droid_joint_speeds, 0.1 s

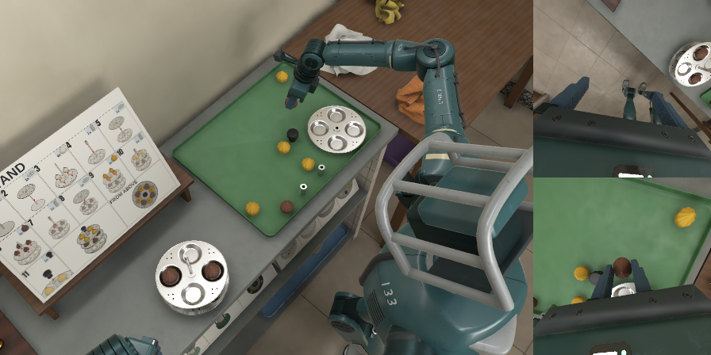R joints 107 82 -124 82 95 -58 -3, 450 -562 94, 26 0 -97, 2 -100 1, 31. L joints 112 52 -97 86 103 -101 35, 494 308 303, 0 0 -100, 0 -100 0, 110. Torso joints 398. Base. Camera 232 401 1292, 15 -49 -86, -96 -28 -1

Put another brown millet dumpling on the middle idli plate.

[-0.03, -0.09, 0.13, 0.69, -0.44, -0.11, 0.94, 0.75, 0.00, 0.00, 0.00, 0.00, 0.00, 0.00, 0.00, 0.00, 0.000, 0.000, 0.000, 0.00]
